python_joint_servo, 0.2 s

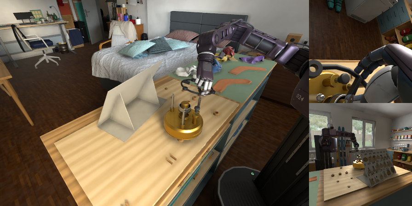R joints 115 41 -108 93 125 -56 -49, 517 -78 247, 19 -6 -98, 2 100 -6, 34, tips 12 16 104, 20 62 105, 5 62 105, -8 36 47, -18 35 43. Torso joints 684. Base. Camera 722 469 573, -1 -82 -58, -100 2 -1
arm.servo_j([2.002, 0.711, -1.886, 1.631, 2.179, -0.978, -0.858])
arm.gripper.move(0.034)
arm.move_thumb(0.012, 0.016, 0.104)
arm.move_index(0.020, 0.062, 0.105)
arm.move_middle(0.005, 0.062, 0.105)
arm.move_ring(-0.008, 0.036, 0.047)
arm.move_little(-0.018, 0.035, 0.043)
torso.move(0.684)
base.move(0.000, 0.000, 0.000)

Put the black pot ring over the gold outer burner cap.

arm.servo_j([2.042, 0.667, -1.956, 1.597, 2.139, -0.897, -0.637])
arm.gripper.move(0.020)
arm.move_thumb(0.013, 0.032, 0.101)
arm.move_index(0.019, 0.053, 0.103)
arm.move_middle(0.005, 0.055, 0.103)
arm.move_ring(-0.009, 0.036, 0.047)
